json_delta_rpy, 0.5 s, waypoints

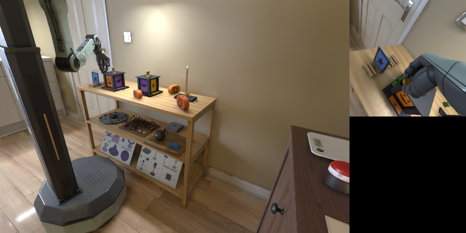R 417 285 935, 0 0 -100, 84 55 0, 15, tips 17 38 148, 32 72 150, 8 74 150, -13 49 74. Base. Camera -275 -1096 1185, 69 59 -42, 66 -75 3

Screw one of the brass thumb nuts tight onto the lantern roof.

{"arm": {"position": {"x": 1.0, "y": -0.5, "z": 0.4}, "rotation": {"roll": -0.1, "pitch": -0.1, "yaw": -34.3}, "grip": 0.01, "thumb": {"thumb_x": 8.4, "thumb_y": 26.5, "thumb_z": -9.9}, "index": {"index_x": -3.3, "index_y": -14.6, "index_z": -5.2}, "middle": {"middle_x": -0.4, "middle_y": -13.9, "middle_z": -6.3}, "ring": {"ring_x": 0.0, "ring_y": 1.5, "ring_z": -5.8}}}
